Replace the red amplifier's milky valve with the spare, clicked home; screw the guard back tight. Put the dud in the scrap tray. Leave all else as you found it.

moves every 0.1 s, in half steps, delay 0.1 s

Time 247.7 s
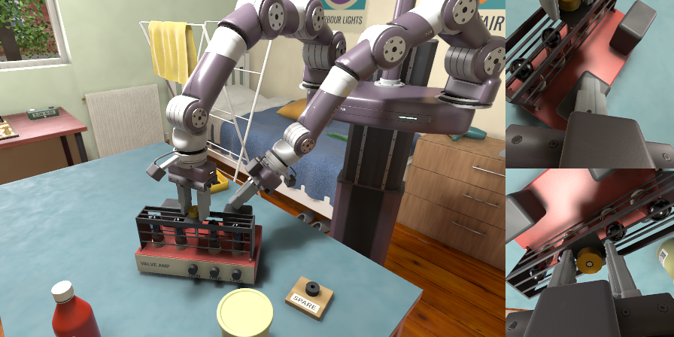C527 R468604395499600500589501454039e503501435 L488608411431569477469500595000e572516435

R502500501500430500500
R502500501500398500500
R502498501500386500500
R502498501500384500500
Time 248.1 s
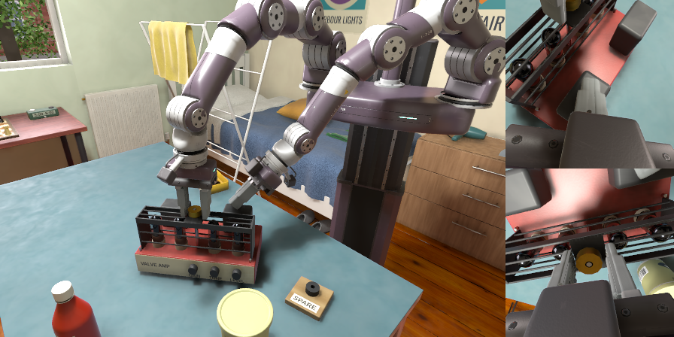C527 R468604395500600500600500495039e503501435 L488608411431569477469500595000e572516435

R502498501502386501500
R500500500502386501500
R500500500500384500500
R502498501500384500500
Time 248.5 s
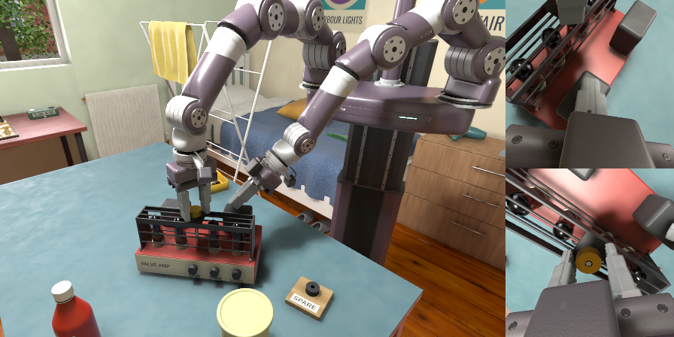C527 R468604395500600500572500570039e503501435 L488608411431569477469500595000e572516435

R502498501500384500500
R503498499500384500500
R500500500500384500500
R500498500501384503500
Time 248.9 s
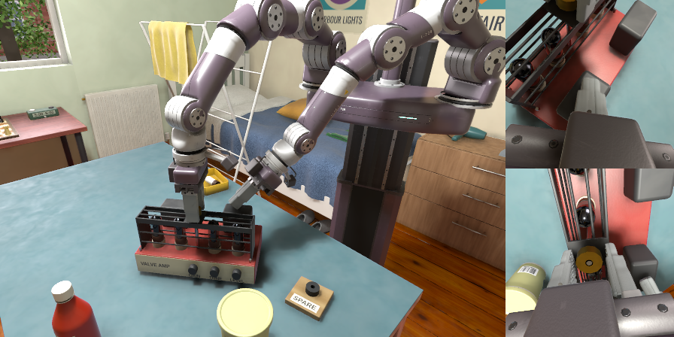C527 R468604395501600500496500600039e502501435 L488608411431569477469500595000e572516435

R502498501501386503500
R502498501502386501500
R502500501500384500500
R502500501500384500500
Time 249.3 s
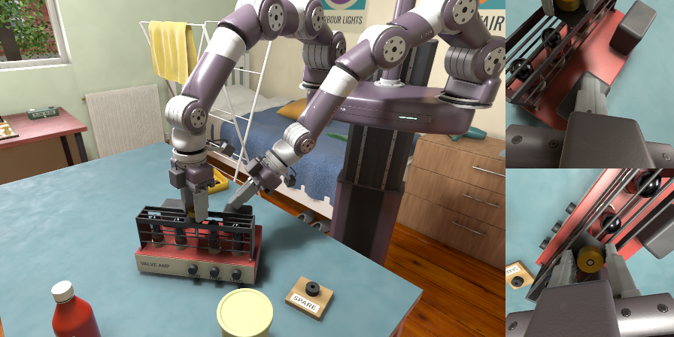C527 R468604395500600500424500565039e503501435 L488608411431569477469500595000e572516435

R502500501500384500500
R502498501502386501500
R500498500501386503500
R501498498499384502500
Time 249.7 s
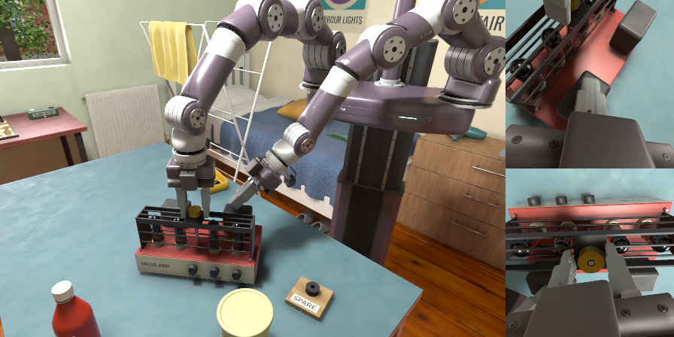C527 R468604395500600500401501487039e503502435 L488608411431569477469500595000e572516435

R503500499500384500500
R502498501502384501500
R502498501502386501500
R502498501500386500500
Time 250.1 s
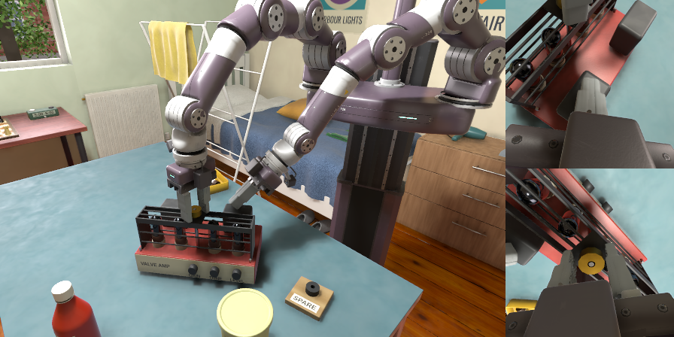C527 R468604395500600501443500418039e503502435 L488608411431569477469500595000e572516435

R500500500500384500500
R500500500499384502500
R502498501499384502500
R502498501500410500500
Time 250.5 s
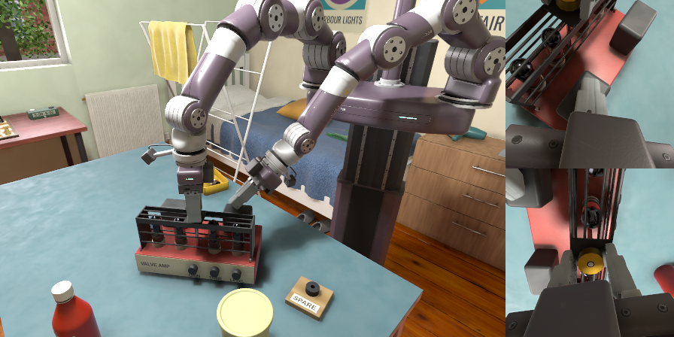C527 R468604395500600500522500402039e503501435 L488608411431569477469500595000e572516435

R501498498500454500500
hold
hold
hold
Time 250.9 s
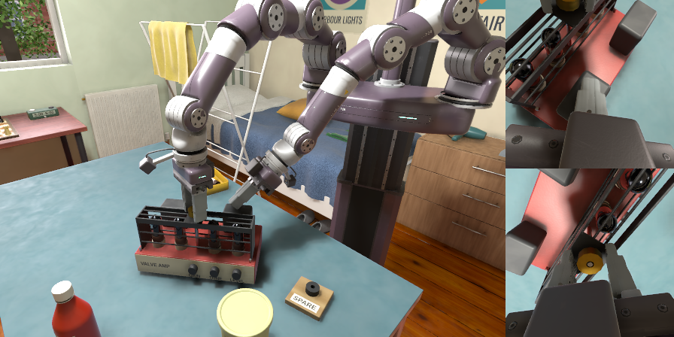C527 R468604395500600500559500419039e503501435 L488608411431569477469500595000e572516435

hold
R502498501500500500485
hold
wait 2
R502500501500508500500
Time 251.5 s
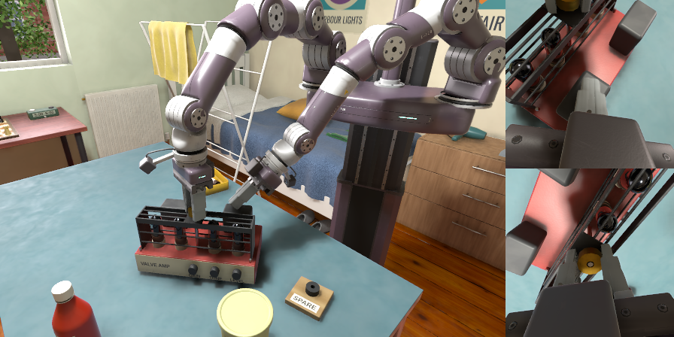C527 R468604395500600500559500419029e503501435 L488608411431569477469500595000e572516435

R502500501500546500495
R502500501500588500500
R502500501500610500500
R502500501498614499500
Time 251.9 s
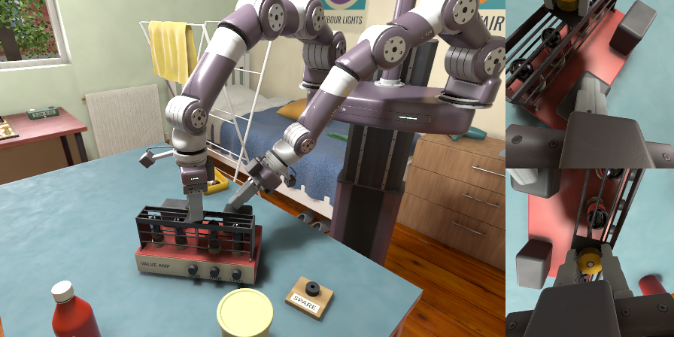C527 R468604395500600500521500402029e503501435 L488608411431569477469500595000e572516435

R502500501498616499500
R502500501498616499500
R501500503498616499500
R501500503498614499500
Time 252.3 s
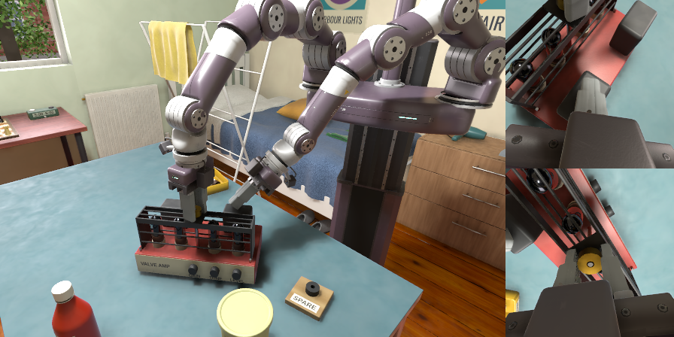C527 R468604394500600501442500418029e503502435 L488608411431569477469500595000e572516435

R503500503498616499500
R503500503498616499500
R503500503498616499500
R503500503500614500500
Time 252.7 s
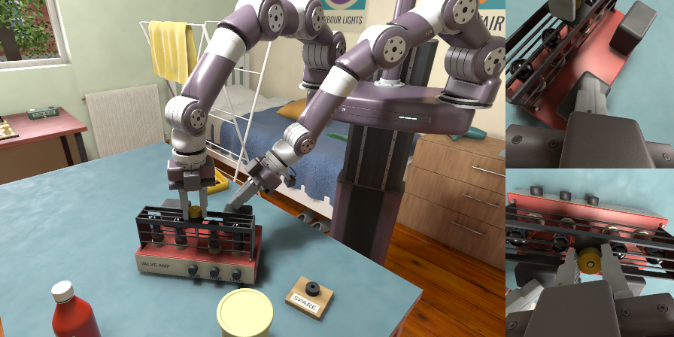C527 R467604394500600500401500488029e503502435 L488608411431569477469500595000e572516435

R503500503501616498500
R505500504499616497500
R505500504499616497500
R506500502499614497500
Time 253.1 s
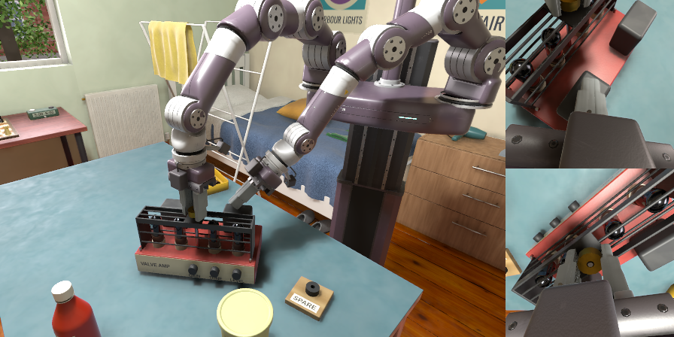C527 R467604394500600500424500565029e503502435 L488608411431569477469500595000e572516435

R506500502499616497500
R506500502499616497500
R506500502498616499500
R506500502496616498500
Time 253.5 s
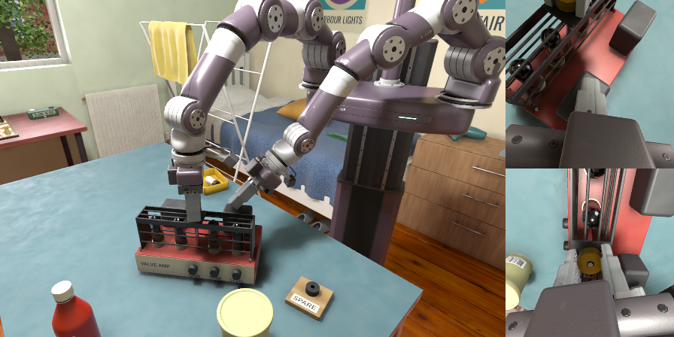C527 R467604395500600501497499600029e503502435 L488608411431569477469500595000e572516435

R506500501496616498500
R506500501498616499500
R504500500498614499500
R504500500498614499500
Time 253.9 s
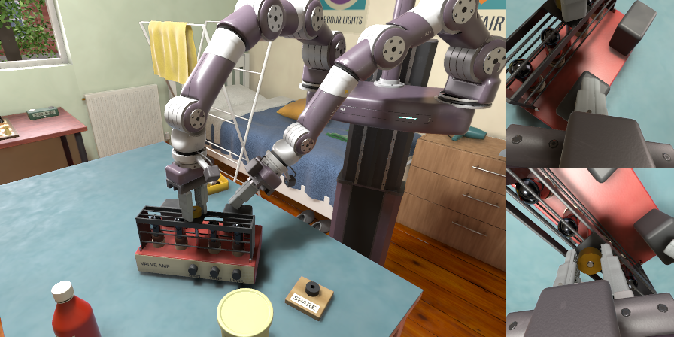C527 R467604395500600500572500570029e503502435 L488608412431569477469500595000e572516435

R504500500498616499500
R504500500498618499500
R500498500500476500500 L502498501500500500500
L502498501
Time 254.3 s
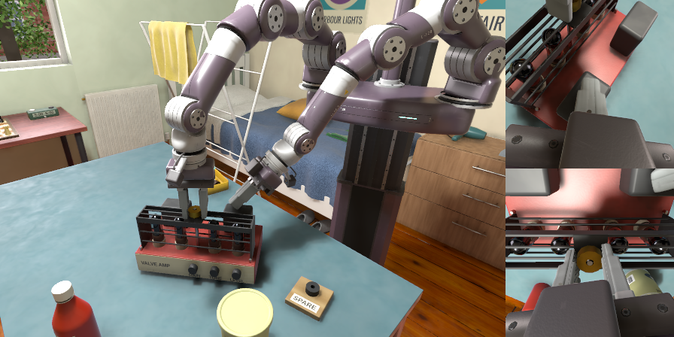C527 R467604394500600500600500503031e503502435 L488608411431569477469500595000e572516435

hold
R501498503
hold
R503498503500498500490 L504500502
L504508502
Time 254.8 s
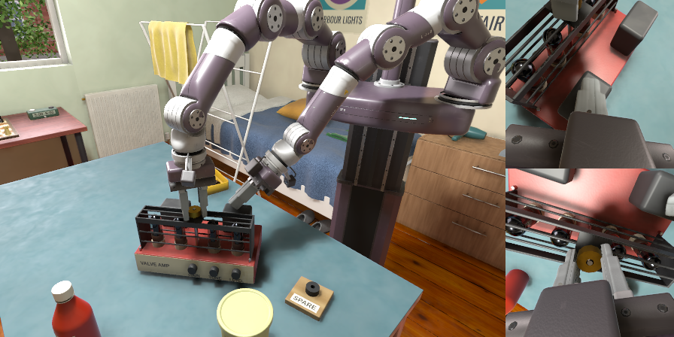C527 R467604394500600500594500535029e503502435 L488608411431569477469500595000e572516435

R503498503500502500500 L504514502
R501498503500510500500
R502498501500520500500
R502498501500528500500
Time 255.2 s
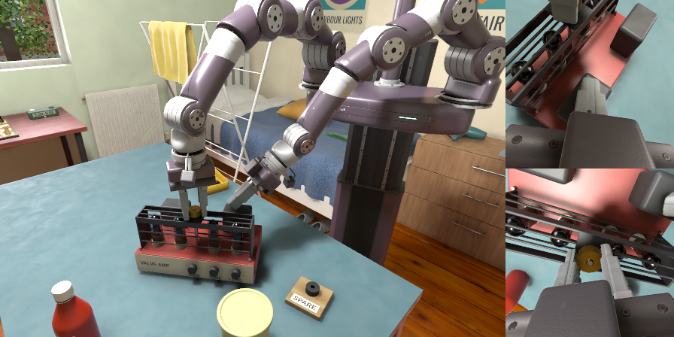C527 R467604395500600500594500533029e502502435 L487608411430568477469500595000e572516435

R502498501500498500500 L502498501500500500500
L503498499
hold
hold
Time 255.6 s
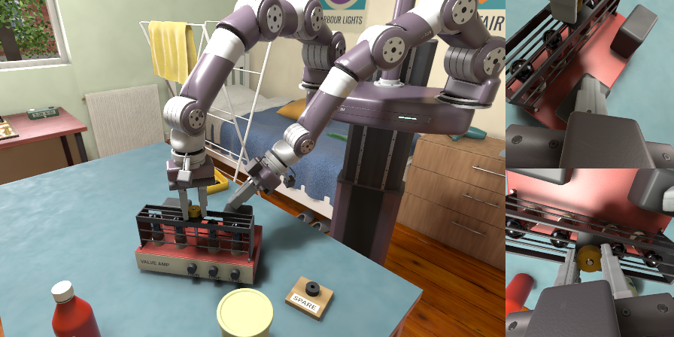C527 R467604395501600500596499529029e502502435 L487608411430568477469500595000e572516435

hold
R502498501500498500500 L504506502
R502498501500500500500 L504512502
R503498499500504500500 L506514502
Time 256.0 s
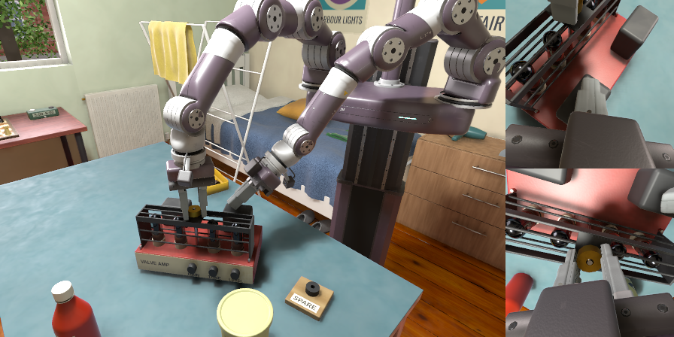C527 R467604395501600500596499529029e502502435 L487608411430567477469500595000e572516435

R503498499500506500500
R503498499500510500500
R502498501500512500500
R502498501500514500500
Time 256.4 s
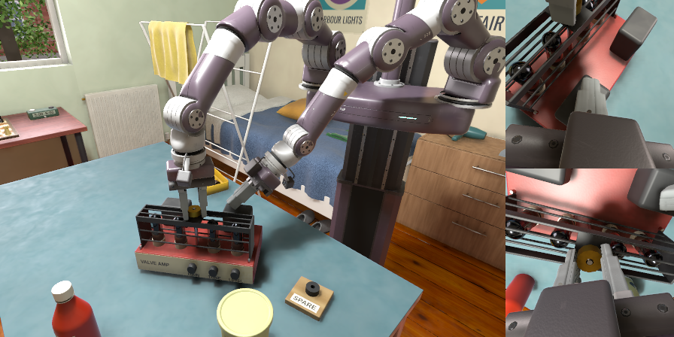C527 R467604395501600500596499527029e502502435 L487608411429566477469500595000e572517435

R502498501500514500500
R502498501500512500500
hold
hold
